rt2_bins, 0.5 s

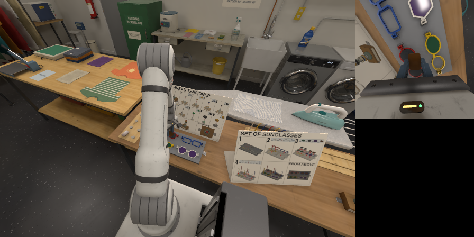R 203 -434 914, 1 1 -100, 35 94 1, 31. Base. Head -69 46. Camera -47 75 1634, 25 -65 -72, -93 -36 0

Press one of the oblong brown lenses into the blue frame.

0 39 122 126 128 128 167 255 128 128 128 128 128
